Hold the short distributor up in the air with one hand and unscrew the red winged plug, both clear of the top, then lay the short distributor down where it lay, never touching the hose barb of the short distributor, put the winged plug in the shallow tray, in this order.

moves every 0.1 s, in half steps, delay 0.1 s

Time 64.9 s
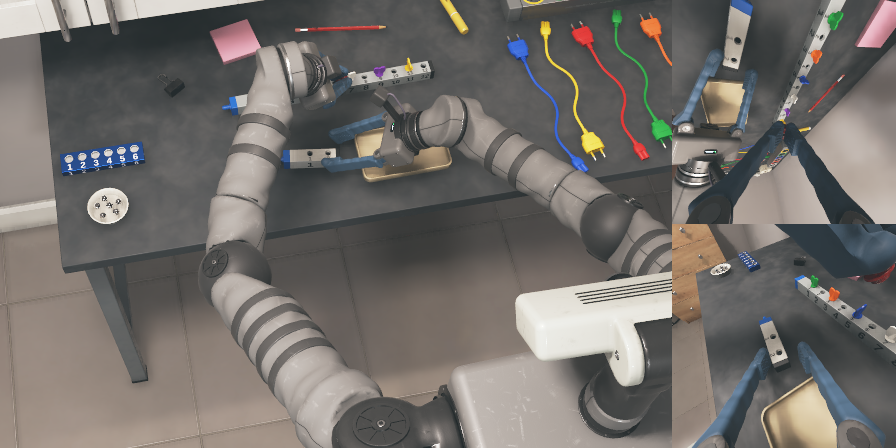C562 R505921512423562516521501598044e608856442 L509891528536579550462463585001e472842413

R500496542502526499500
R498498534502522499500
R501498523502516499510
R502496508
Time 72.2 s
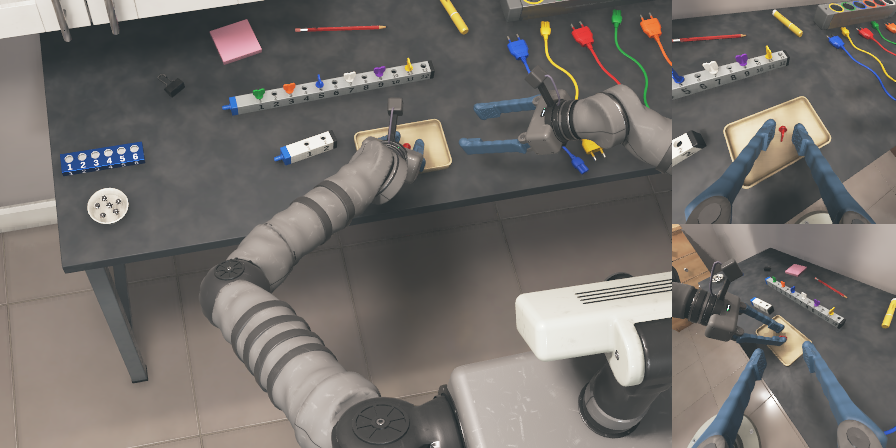C562 R564894507427562529537500593058e678853438 L537918514524573564594500465039e472849410

L487412464498500501504
L487402462
L487402462e450440488
L488420468
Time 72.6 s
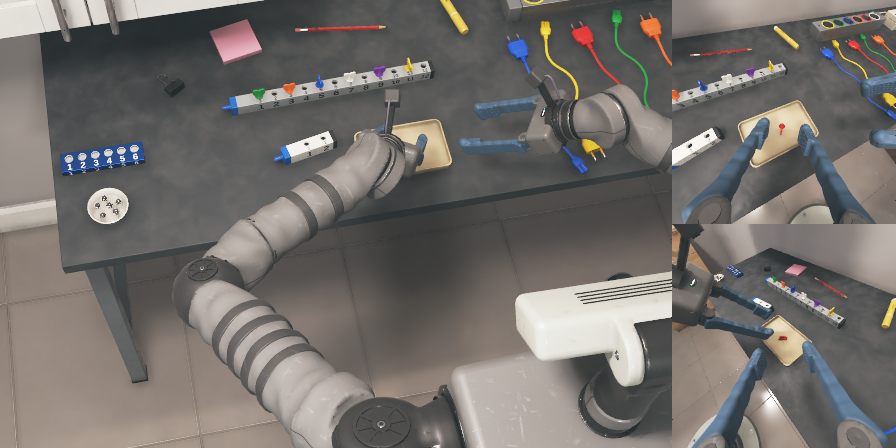C562 R564894507427562529537500593058e678853438 L535905509524573564594500465046e464842407

L491442476
L496470487
L498486494
hold
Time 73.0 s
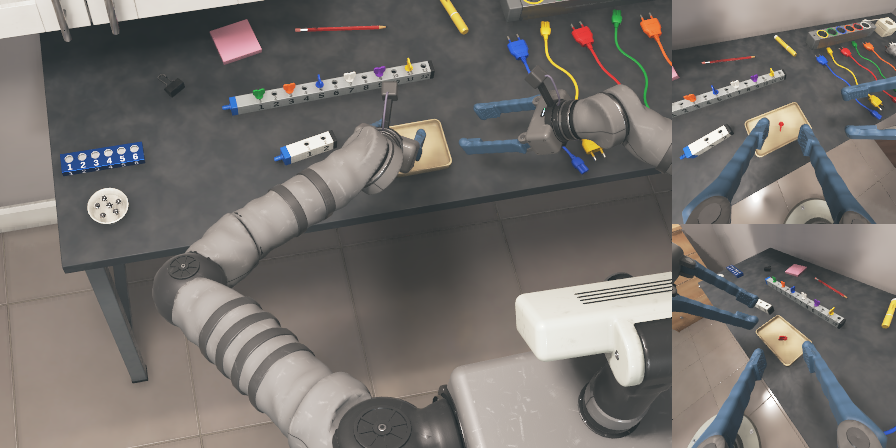C562 R564894507427562529537500593058e678853438 L534894504524573564594500465046e458835405

hold
hold
hold
hold
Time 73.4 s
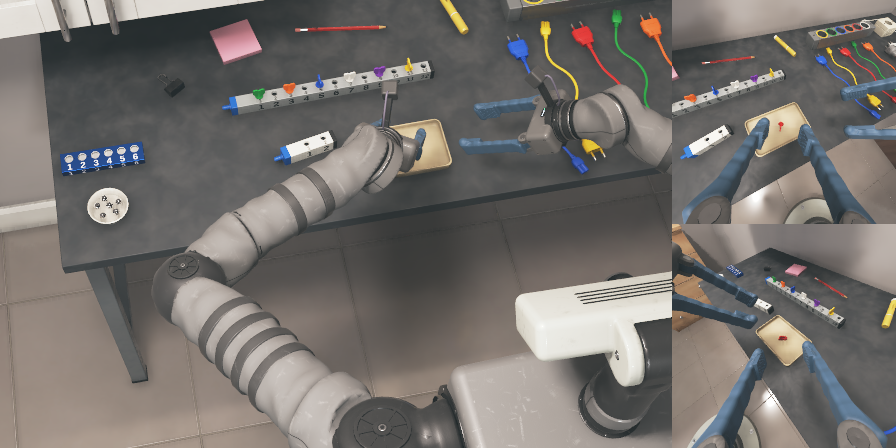C562 R564894507427562529537500593058e678853438 L534893504524573564594500465046e458835405

hold
hold
hold
hold
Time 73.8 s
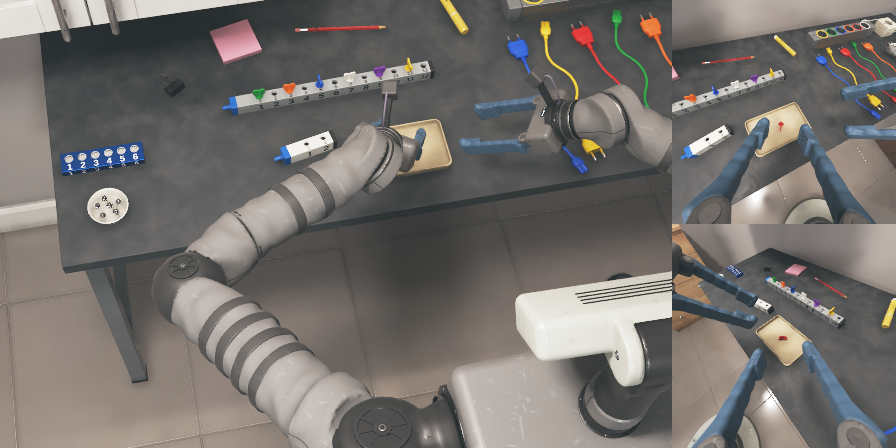C562 R564894507427562529537500593058e678853438 L534894504524573564594500465046e458835405

done
